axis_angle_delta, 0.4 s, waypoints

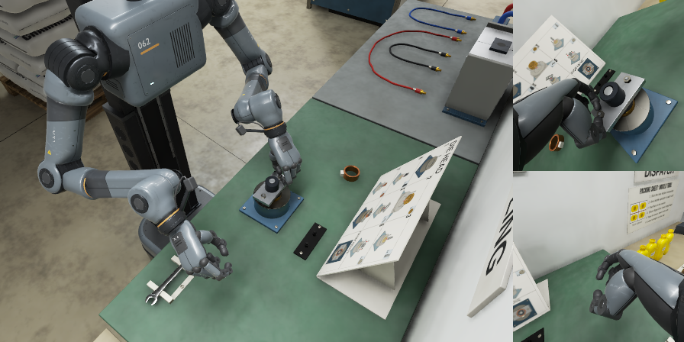R 571 -280 183, 50 50 -70, 71 -70 1, 9, tips 17 28 108, 26 64 109, 6 44 75, -13 40 66. L 479 51 91, 0 2 -100, -96 30 0, 2, tips 18 -33 107, 25 -60 108, 6 -43 72, -13 -41 64. Base. Camera 871 -519 918, -43 50 -76, 78 63 -3

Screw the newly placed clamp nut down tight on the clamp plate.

right position: -0.1 -0.2 0.0; rotation: 0.93 -0.35 -0.06 0.1; gripper: 0.9; thumb: 0.0 0.0 0.0; index: 0.0 0.0 0.0; middle: 0.0 0.1 0.0; ring: 0.0 0.0 0.0
left position: -0.4 -0.2 0.2; rotation: 0.00 -0.03 1.00 46.7; gripper: 0.4; thumb: 0.0 0.1 0.0; index: 0.0 0.0 0.1; middle: 0.0 0.0 0.2; ring: 0.0 0.0 0.2
base: 0.0 0.0 0.0
